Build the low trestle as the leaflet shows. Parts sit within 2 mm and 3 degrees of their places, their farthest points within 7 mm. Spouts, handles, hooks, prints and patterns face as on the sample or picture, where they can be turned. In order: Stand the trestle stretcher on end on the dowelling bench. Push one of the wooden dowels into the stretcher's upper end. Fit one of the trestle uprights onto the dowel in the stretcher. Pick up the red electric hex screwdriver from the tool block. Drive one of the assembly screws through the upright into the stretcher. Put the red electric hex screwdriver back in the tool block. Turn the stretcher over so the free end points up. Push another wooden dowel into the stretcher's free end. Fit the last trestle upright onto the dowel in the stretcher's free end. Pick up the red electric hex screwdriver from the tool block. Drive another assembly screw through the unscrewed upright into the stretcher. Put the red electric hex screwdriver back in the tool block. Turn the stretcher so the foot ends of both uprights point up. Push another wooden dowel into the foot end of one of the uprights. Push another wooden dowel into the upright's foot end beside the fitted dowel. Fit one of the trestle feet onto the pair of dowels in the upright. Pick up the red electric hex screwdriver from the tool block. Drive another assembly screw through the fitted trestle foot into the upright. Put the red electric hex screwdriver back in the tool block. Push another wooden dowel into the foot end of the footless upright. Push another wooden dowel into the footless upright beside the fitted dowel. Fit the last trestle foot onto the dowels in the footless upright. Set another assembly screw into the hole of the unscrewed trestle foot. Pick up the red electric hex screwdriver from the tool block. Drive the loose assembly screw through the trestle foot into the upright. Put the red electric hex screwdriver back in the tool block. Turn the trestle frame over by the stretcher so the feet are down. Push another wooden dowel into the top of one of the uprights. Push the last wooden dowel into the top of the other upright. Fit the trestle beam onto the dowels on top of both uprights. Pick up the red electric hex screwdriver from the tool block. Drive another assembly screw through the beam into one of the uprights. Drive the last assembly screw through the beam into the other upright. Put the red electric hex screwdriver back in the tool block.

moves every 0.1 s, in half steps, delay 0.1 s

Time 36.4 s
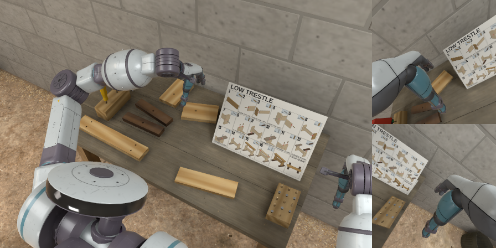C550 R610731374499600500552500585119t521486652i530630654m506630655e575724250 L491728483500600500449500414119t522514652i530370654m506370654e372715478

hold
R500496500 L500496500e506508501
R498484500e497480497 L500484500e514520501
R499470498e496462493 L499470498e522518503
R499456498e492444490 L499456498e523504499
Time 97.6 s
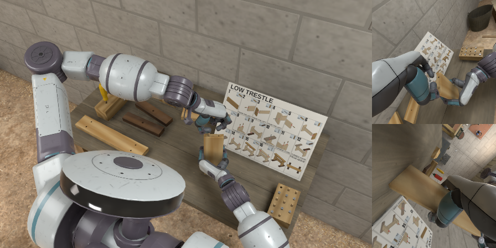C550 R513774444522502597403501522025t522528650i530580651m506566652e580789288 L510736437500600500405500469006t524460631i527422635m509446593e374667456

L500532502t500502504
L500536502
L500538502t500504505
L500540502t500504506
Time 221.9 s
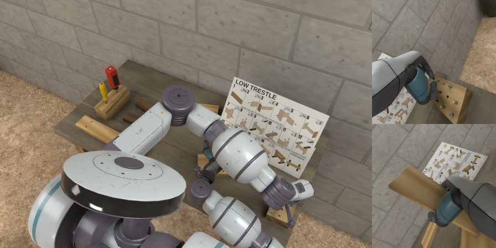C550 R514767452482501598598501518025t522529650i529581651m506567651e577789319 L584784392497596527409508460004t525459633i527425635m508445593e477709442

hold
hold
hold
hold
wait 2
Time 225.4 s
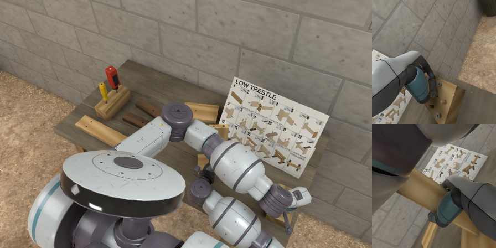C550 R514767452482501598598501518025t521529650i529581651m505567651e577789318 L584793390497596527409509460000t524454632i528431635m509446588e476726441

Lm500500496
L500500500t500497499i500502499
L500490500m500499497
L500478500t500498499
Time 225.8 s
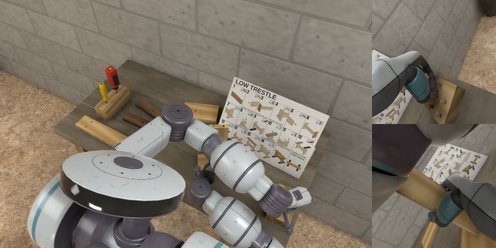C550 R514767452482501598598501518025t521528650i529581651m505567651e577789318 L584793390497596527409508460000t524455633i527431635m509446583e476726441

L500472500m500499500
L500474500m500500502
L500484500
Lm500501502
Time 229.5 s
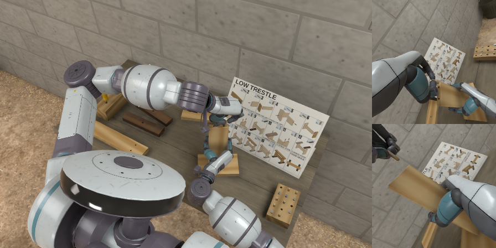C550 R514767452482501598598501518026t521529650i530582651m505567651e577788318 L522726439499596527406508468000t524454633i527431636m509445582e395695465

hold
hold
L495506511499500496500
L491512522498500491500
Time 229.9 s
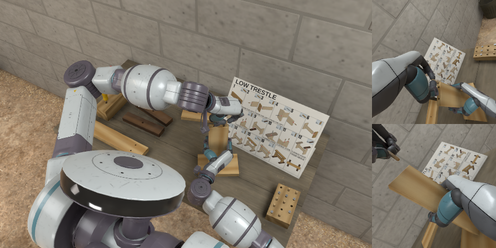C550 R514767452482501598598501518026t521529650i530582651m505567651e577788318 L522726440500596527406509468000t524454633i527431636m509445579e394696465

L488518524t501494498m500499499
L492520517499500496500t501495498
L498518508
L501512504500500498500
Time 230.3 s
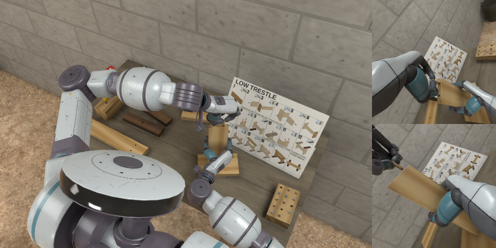C550 R514767452482501598598501518026t521529650i530582651m505567651e577788318 L520730444504597526406512468000t524454633i527431636m509444579e388700465

L501506502
hold
hold
L500504498
L500506498
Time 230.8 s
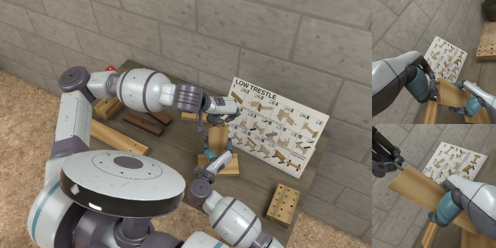C550 R514767452482501598598501518026t521529650i530582651m505567651e577788318 L520731444504596526406513468000t524454633i527431636m509444579e388701465

L500506500
hold
Rt504544484i499483496m501491497 Lt501494497i501505497
Lt501493497i501506497
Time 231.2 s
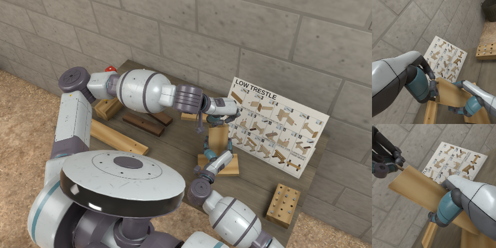C550 R514767452482501598598501518025t521529650i529582651m506568651e577788318 L520732444504596526406513468000t524454633i527432635m509444579e388701465

Lt501491496i501507496
Li501508496
Lt502489495i502510495
L502504500
L502506500
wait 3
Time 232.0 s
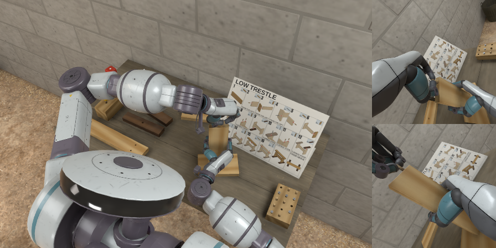C550 R514767452482501598598501518025t521529650i529582651m506568651e577788318 L520732444504596526406513468000t524454633i528432635m509444579e388702465

L501506502
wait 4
L502506500
L502508500
hold
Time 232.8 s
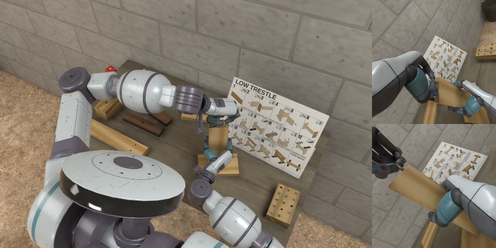C550 R514767452482501598598501518025t521529650i529582651m506568651e577788318 L520732444504596526406513468000t524454633i528432635m509444579e388702465

hold
hold
hold
L501508502
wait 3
L501502502t501494498i501505498
L501498502t500499500i500501500
Lt500501500i500499500
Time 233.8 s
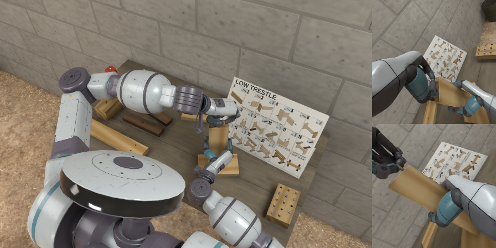C550 R514767452481501598598501518025t521529650i529582651m506568651e577788318 L520732444504596526406513468000t524455633i528432636m509444579e388702465

hold
L500500500t500501499i500499499
L500498500i500499500
L500484500t500505500i499494500m500500501
L502472500498500500500t500508500i499492500m500501506e502482500
L504478501491500502500t500506500m500500507e502480500
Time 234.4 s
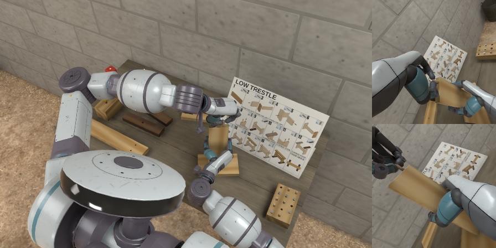C550 R514767452482501598598501518025t521529650i529582651m506568651e577789318 L520730444504596526406513468003t524459633i527427635m509444579e388700465

L507490504487500503500t500501500m500500507e504492501
L509496504485500503500m500500507
L507502504485500503500m500501506
L507500504485500503500m500501505
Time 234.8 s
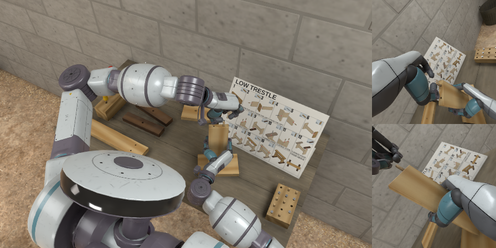C550 R514767452482501598598501518025t521529650i529582651m506568651e577788318 L522728444502599517406508467008t524462633i526422635m509445589e390699465

Ri500484497m501490496 L509500504485500503500
L509500504485500501500
L507502504485500501500
L506506501487500501500
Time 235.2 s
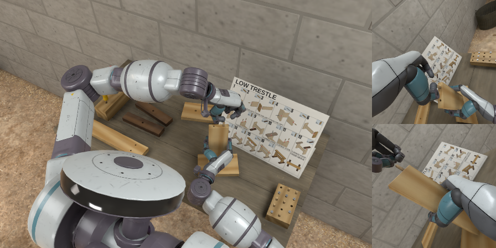C550 R514767452482501598598501518025t521529650i530582651m506568651e577789318 L524728444501600505406503466007t524462633i526422635m509446593e391701465

L506512501491500502500
L504516501
L500518500
L498520500
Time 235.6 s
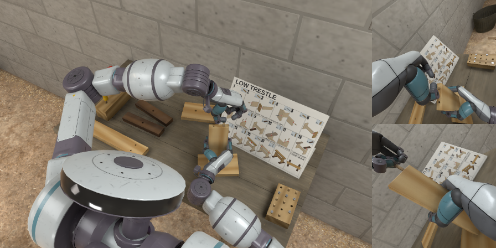C550 R514767452482501598598501518025t521529650i530582651m507568651e577788318 L524730445500600500406500466007t524462632i526422635m509446593e391702465

L500524500t501500502
L502528500
L502532500t501501503
L501536502t501501504
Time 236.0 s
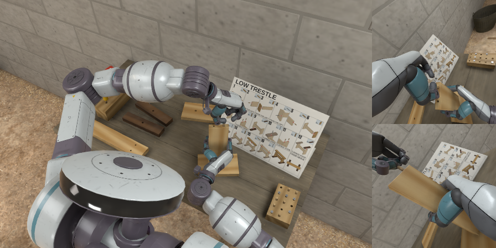C550 R514767452482501598598501518025t521529650i530582651m507568651e577788318 L524732444500600500406500466006t524461631i526422635m509446593e391704465

L501538502t501501505e494512499
L503542503
L503542503t501503506
L503540503t501503507
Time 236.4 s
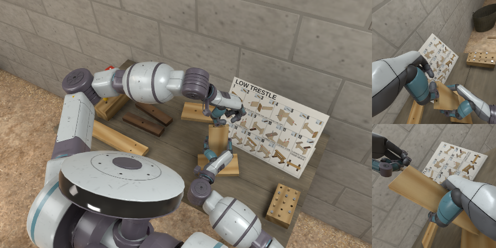C550 R514767452481501598598501519025t521529650i530582652m507568651e577788318 L524734444500600500406500466005t524460630i526422635m509446593e391704465

L503538503
Lt502504508
Lt502505508
Lt502505509
Lt502506509
L503538503
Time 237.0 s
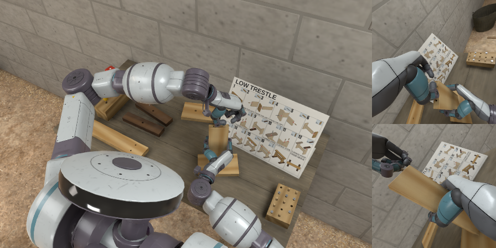C550 R514767452481501598598501519025t521529650i530582652m507568651e577788318 L524734444500600500406500466005t524459631i526422635m509446593e391704465

L503526503t502507508
L503510503t502507508
L503490503t502508507
L502472500
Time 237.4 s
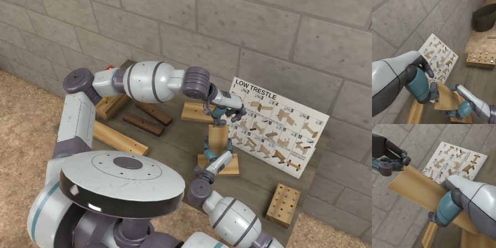C550 R514767452482501598598501518025t521529650i530582651m507568651e577789318 L524731445499600500406499466010t526464639i526422635m509446593e392703465

L500462500
L498466500t499497496e498476500
L500482500t499495494e498482500
L500494500t499496495e500496500
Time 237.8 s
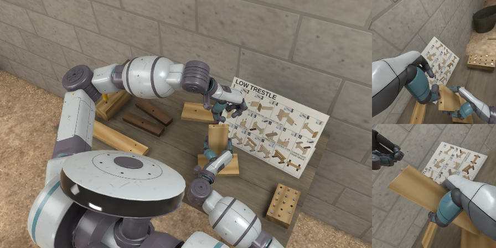C550 R514767452482501598598501518025t521529650i530582651m507568651e577789318 L524726445500600500406500466009t525463636i526422635m509446593e392699465

Lt499498497
hold
Li500500501
Lt500504505i499494507m500500505
Lt500518516i499479517m499498525
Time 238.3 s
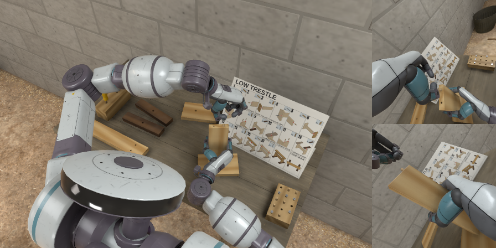C550 R514767452482501598598501518025t521529650i530582651m507568651e577789318 L524726445500600500406500466008t524462634i526420638m509446594e392699465

Lt499536520i501461518m497473550
Rt505544484m500491497 Lt499540513i503461510m497433553
Lt499532503i505472500m499436533
Lt498517498m500454509
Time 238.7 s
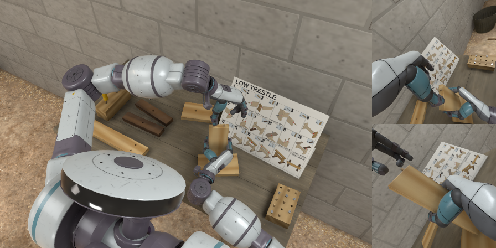C550 R514767452482501598598501518025t521529650i530582651m506568651e577789318 L524726445500600500406500466110t523508653i529373654m506383655e392699465

Lt498509498m500480500
hold
hold
hold
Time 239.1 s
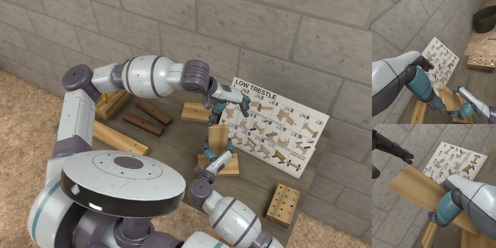C550 R514767452482501598598501518025t522529650i530582651m506568651e577789318 L524726445500600500406500466119t521514652i530373655m505370655e392699465

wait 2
L493500519500494500500t500499501i500498500m500501500
L486500540500488500500
L479502563498480500500
L474502582500474500500i500499500
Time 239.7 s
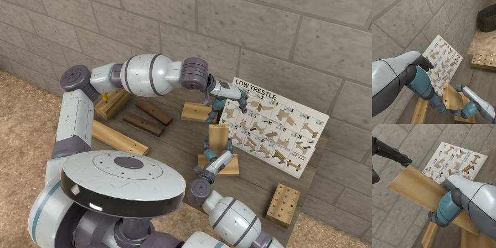C550 R514767452482501598598501518025t522529650i530582651m506568651e577789318 L522726452500600500409500458119t521513652i530372654m506371655e389700465

L469506593500472500500e468498494
L469514595500470500500e468500494
L469524595502468500500e470508495
L470532591502466500500e481510495
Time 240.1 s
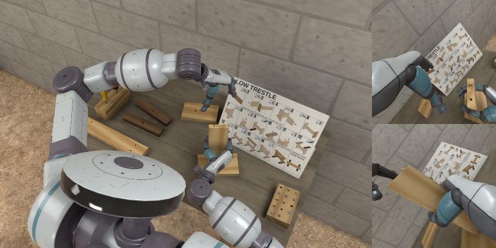C550 R514767452482501598598501518025t522529650i530582651m506568651e577789318 L514729476500600499423500436119t521513652i530371654m506371655e382701464

L471542588502466500500
L472554582500468500500
L476564574500468500500
L477570571502468500500
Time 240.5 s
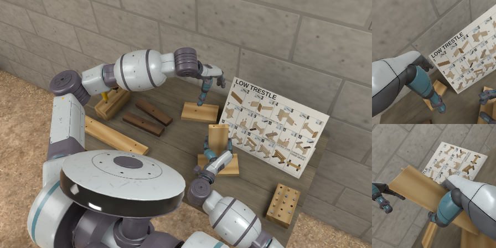C550 R514767452482501598598501518025t522529650i530582651m506568651e577788318 L509740491500600499439499421119t521513652i530371654m506371655e379705463

L480574567502470500500e496524499
L479580563502470500500e498524500
L479580561502470500500
L482580559502470500500
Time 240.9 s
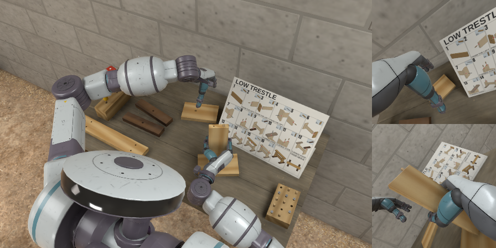C550 R514767452482501598598501518025t522529650i530582651m506568651e577789319 L504756505500600499459499409119t521513652i530371654m506371655e379711463

L482582559502470500500
L483582555502472500500e515530499
L487584544502478500500e513528499
L493582531502484499500e511530498
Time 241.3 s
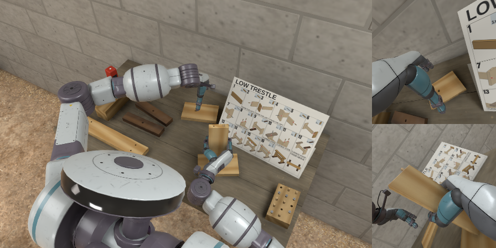C550 R514767452482501598598501518025t522529650i530582651m506568651e577789318 L500774517500600499478499402119t521513652i530371654m506371655e382718463

L497568514e507530498
L499546504502498500500
L500522500
hold
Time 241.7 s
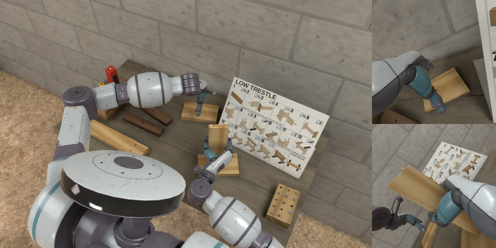C550 R514767452482501598598501518025t522529650i530582651m506568651e577789319 L499785520500600500481500402119t521513652i530371654m506371655e383723462

hold
hold
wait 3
L500518500
L498536501
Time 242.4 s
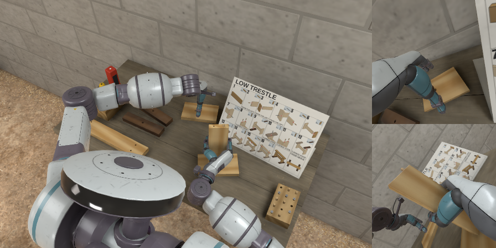C550 R514767452482501598598501518025t522529650i530582651m506568651e577789318 L499785520500600500481500402119t521513652i530371654m506371655e383724462

L498550501
L500552502
L500550500500502500500e503516497
L500538500e500508498
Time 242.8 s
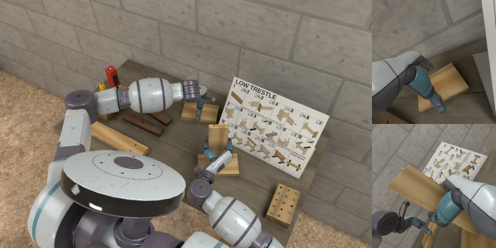C550 R514767452482501598598501518025t522529650i530582651m506568651e577789318 L499797520500600500481500402119t521513652i530371654m506371655e384728461

L500526500
L499520498
L500508500
hold
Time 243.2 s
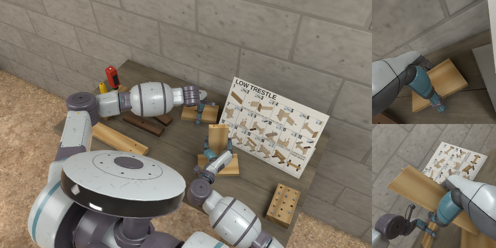C550 R514767452482501598598501518025t522529650i530582651m506568651e577789318 L499800520500600501481501402119t521513652i530371654m505371654e384729461

hold
L500502500
L500498500t500496501i500502500m501502500
Lt500492502i500505501m500505500
Lt500493501i500506500m500505500
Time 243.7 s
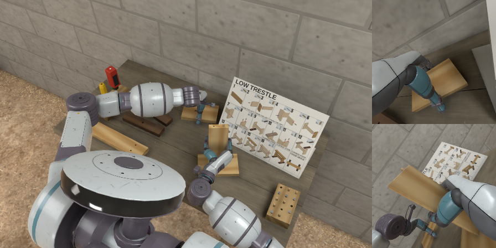C550 R514767452482501598598501518025t522529650i530582651m506568651e577789318 L499800520500600501481501402115t522509653i530374654m506372654e384729461

Li500506500m500505500
Lt500503500i500504500m500505500
Li500501500m500505500
Lm500505500
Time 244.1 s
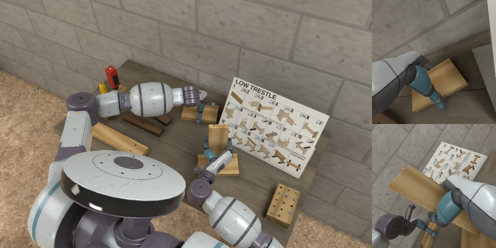C550 R514767452482501598598501518025t522529650i530582651m506568651e577789318 L499800520500600500481500402109t521508653i530380654m506379654e384729461

Lm500505500
Lm500505500
Lt500491502i500507501m500503500
Lt501469504i499521502m500509500
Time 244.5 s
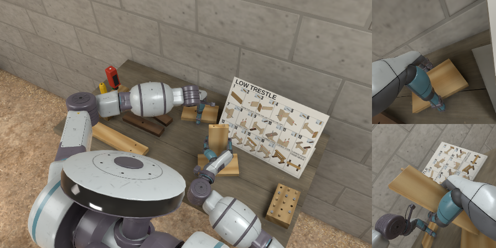C550 R514767452482501598598501518025t522529650i530582651m506568651e577789318 L499800520500600500481500402102t521506654i530383655m506383654e384729461

Lt502448501i499533500m500516499
Lt502445499i499535499m500519499
Lt502445497i500537498m501520499
hold
Lm501521498
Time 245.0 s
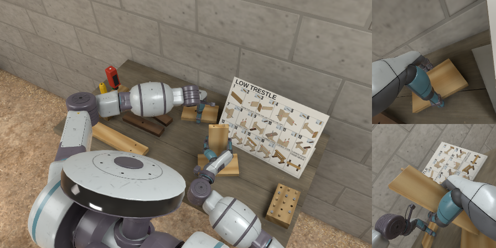C550 R514767452482501598598501518025t522529650i530582651m506568651e577789318 L499800520500600500481500402097t521502655i530384655m506384654e384729461

Lm500521498
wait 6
L498482500
L498458500
L501430496
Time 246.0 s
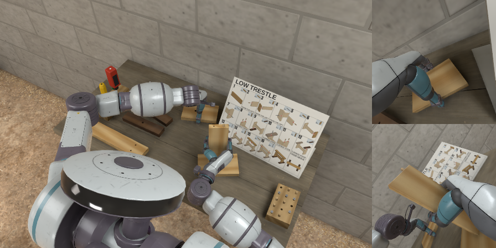C550 R514768452482501598598501518025t522529650i530582651m506568651e577789319 L499798520500600500481500402097t521502655i530384655m506384654e383728461

L503414488500498500500e497464505
L506404477500496500500e496454507
L506402465
L506406458498496501500
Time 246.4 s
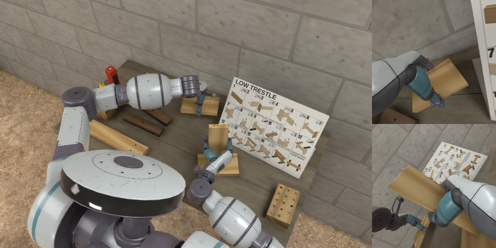C550 R514768452482501598598501518025t522529650i530582652m506568651e577789318 L500779516500600501482501402097t521502655i530384655m506384654e382720462

L506404458
L508406459500496500500e507458506
L508404459500494500500t503447497i499538498e509452506
L508404457
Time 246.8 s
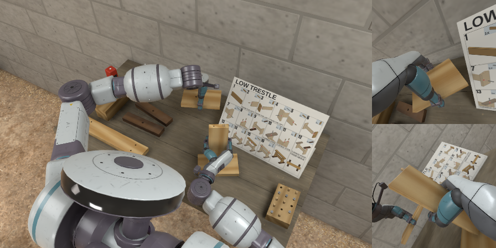C550 R514767452482501598598501518025t522529650i530582651m506568651e577789318 L501759507501600501485501401097t521502655i530384655m506384654e383711464

Rt503543484m501490496 L508404457500496502500
L508406459500494502500
L508406459e519456505
L509406455498496501500e524450504
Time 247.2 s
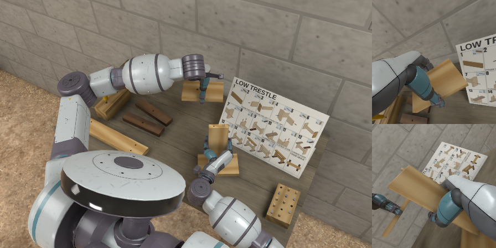C550 R514768452482501598598501518025t522529650i530582651m507567651e577789319 L503738498501600501489501401097t522502655i530384655m506384654e386703465

L508410449498496501500e528454503
L512422435500496502500e526456502
L515440421500494502500e527432498
Re500494498 L518460410e520410493
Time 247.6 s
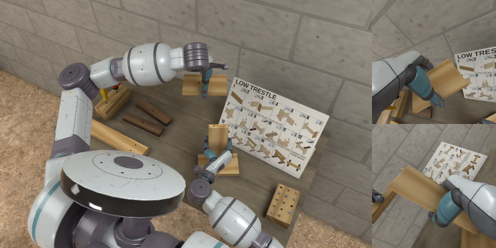C550 R514768452482501598598501518025t521529649i530582651m507567651e577788318 L505720483500600500493500400097t522502655i530384655m506384654e392692465

L519476404500496500500e517400488
L517494403498496500500e518404484
L515496413498496500500e524406479
L510498432498496501500e527434484
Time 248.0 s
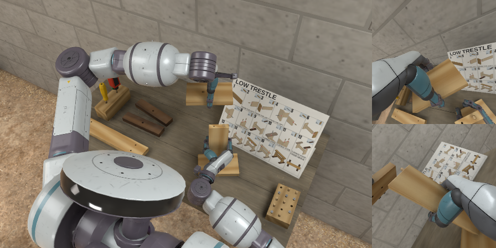C550 R514767452482501598598501518025t521529649i530582651m507567651e577789319 L509717465501600501495501400097t522502655i530384655m506384654e396671461

L507498454e519456488
L503498478e510474492
hold
hold
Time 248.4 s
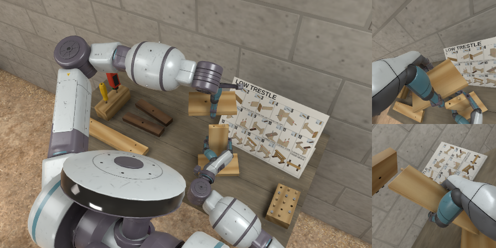C550 R514767452482501598598501518025t521529649i530582651m507567651e577788318 L510717456500600500497500400097t522502655i530384655m506384654e398665460

hold
hold
hold
hold
L508506483
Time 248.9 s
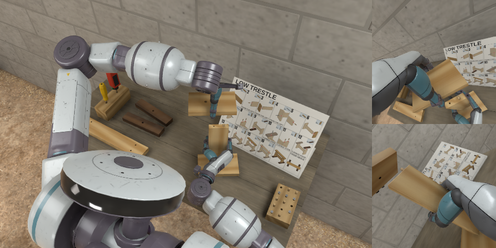C550 R514768452482501598598501518025t521529649i530582651m507567651e577788318 L510717456500600500497500400097t522502655i530384655m506384654e398665460

L516512467
L524518452e535488498
L525520446500500498500e538466488
L522524450e538470488
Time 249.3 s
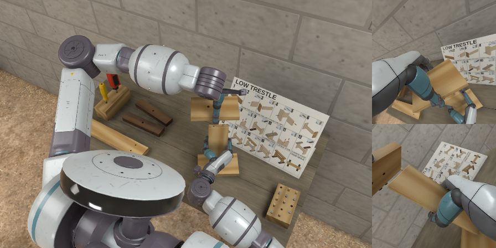C550 R514768452482501598598501518025t521529649i530582651m507567651e577789318 L514720447501600500497500400097t522502655i530384655m506384654e405662459

L518526459e534490496
L509526478e522504501
Rt505543485m500491497 L503522495
L500514502
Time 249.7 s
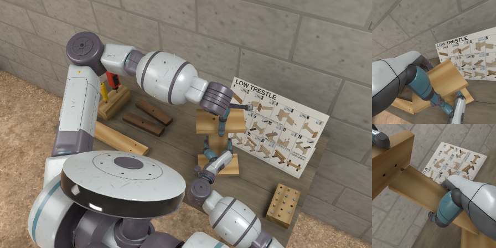C550 R514767452482501598598501518025t521529649i530582651m507567651e576788318 L517725442501600500497500400097t522502655i530384655m506384654e410661459

L498510500t502448497
L498506500
L500504500
L500502500
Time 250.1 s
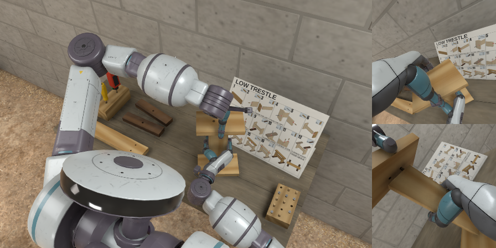C550 R514768452482501598598501518025t522529650i530582651m507568651e577788318 L517728442501600500497500400097t522502655i530384655m506384654e410663459

L500502500
hold
L500500500
hold
